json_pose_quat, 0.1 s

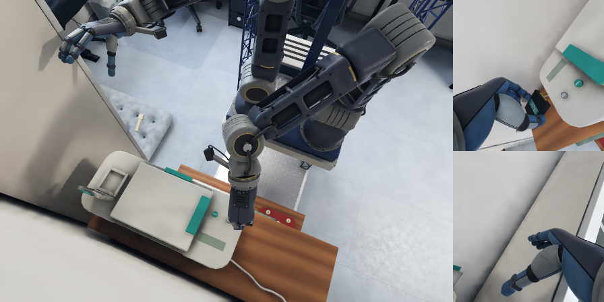R 507 -448 370, 85 0 -53, 50 -34 80, 81, tips 13 -11 103, 18 89 104, 3 90 105, -11 90 102. L 644 -22 204, -5 24 -97, -98 -20 0, 22, tips 13 -15 105, 12 -62 105, 5 -38 53, -9 -35 48. Camera 773 -25 838, -38 -14 -91, -39 92 2
{"right": {"position": [0.507, -0.448, 0.370], "rotation": [0.278, 0.716, 0.503, 0.397], "gripper": 0.081, "thumb": [0.013, -0.011, 0.103], "index": [0.018, 0.089, 0.104], "middle": [0.003, 0.090, 0.105], "ring": [-0.011, 0.090, 0.102]}, "left": {"position": [0.644, -0.022, 0.204], "rotation": [0.078, -0.770, 0.626, 0.095], "gripper": 0.022, "thumb": [0.013, -0.015, 0.105], "index": [0.012, -0.062, 0.105], "middle": [0.005, -0.038, 0.053], "ring": [-0.009, -0.035, 0.048]}}

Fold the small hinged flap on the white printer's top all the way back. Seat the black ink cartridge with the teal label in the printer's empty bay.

{"right": {"position": [0.507, -0.447, 0.370], "thumb": [0.013, -0.010, 0.103]}, "left": {"position": [0.646, -0.053, 0.203], "rotation": [0.086, -0.715, 0.688, 0.089], "gripper": 0.007, "thumb": [0.014, -0.031, 0.102], "index": [0.014, -0.047, 0.102], "ring": [-0.009, -0.035, 0.047]}}
